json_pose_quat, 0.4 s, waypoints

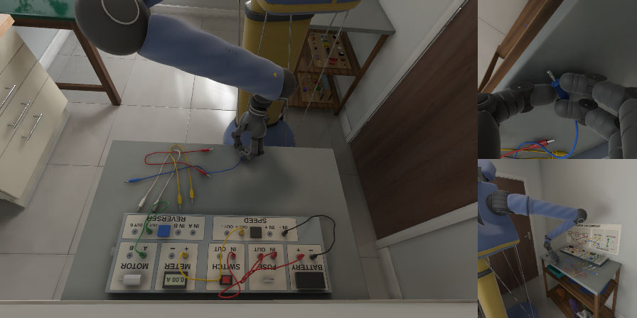R 494 -304 10, 29 -25 -92, 88 45 15, 0, tips 0 -13 159, 15 12 161, -15 7 156. Base. Camera 961 -482 793, -49 17 -86, 21 97 8
{"arm": {"position": [0.494, -0.304, 0.010], "rotation": [0.193, 0.524, 0.829, -0.030], "gripper": 0.000, "thumb": [0.000, -0.013, 0.159], "index": [0.015, 0.012, 0.161], "middle": [-0.015, 0.007, 0.156]}, "base": [0.000, 0.000, 0.000]}

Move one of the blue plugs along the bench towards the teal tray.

{"arm": {"position": [0.494, -0.305, 0.009], "rotation": [0.193, 0.523, 0.830, -0.026], "gripper": 0.020, "thumb": [0.000, -0.023, 0.158], "index": [0.015, 0.022, 0.160], "middle": [-0.015, 0.020, 0.159]}}
